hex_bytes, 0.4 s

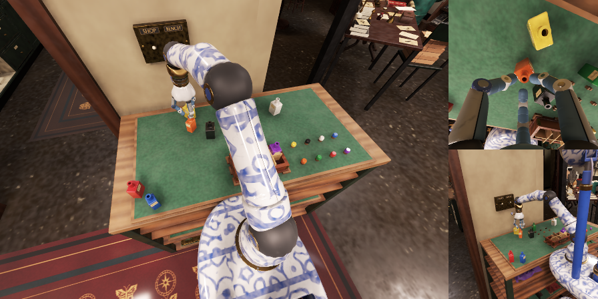R -160 539 575, -1 100 0, 100 1 4, 25, tips 0 -21 147, 18 11 147, -18 10 147. Base. Head -15 55. Camera 661, 0 82 57, 100 0 0

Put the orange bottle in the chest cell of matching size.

7F382D9438007FF7D5CB98007F480080E806800800800800800800800800800
